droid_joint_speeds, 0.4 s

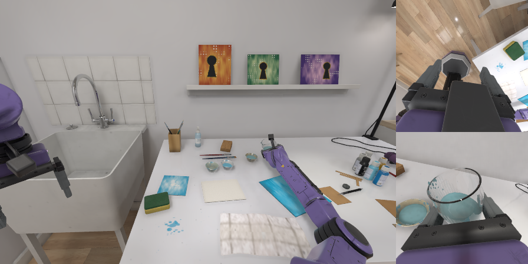R joints 145 115 55 72 11 43 4, 354 -926 78, 41 -86 -31, -72 -52 47, 78. L joints 141 -13 37 45 26 -119 75, 539 -18 255, 0 0 -100, 0 -100 0, 94. Torso joints 532. Camera 114 -69 533, 63 -67 -40, -73 -68 0

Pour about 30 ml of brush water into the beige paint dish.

[0.04, 0.15, 0.30, -0.03, 0.63, -0.01, -0.25, 0.36, 0.00, 0.00, 0.00, 0.00, 0.00, 0.00, 0.00, 0.00, 0.000]
